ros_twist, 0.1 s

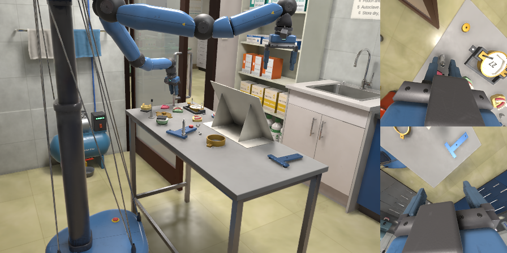R 707 -447 452, 0 0 -100, 94 -35 0, 94. L 559 578 95, 20 16 -97, 62 -78 0, 29. Base. Camera -28 -1563 648, 30 89 -34, 95 -30 4

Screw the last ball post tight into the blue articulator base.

right_twist: {linear: {x: 0.000, y: 0.000, z: 0.000}, angular: {x: 0.00, y: 0.00, z: 0.00}}
right_gripper: {position: 0.094}
left_twist: {linear: {x: -0.001, y: 0.001, z: -0.087}, angular: {x: 0.00, y: 0.00, z: 0.00}}
left_gripper: {position: 0.029}
cmd_vel: {linear: {x: 0.000, y: 0.000}, angular: {z: 0.00}}
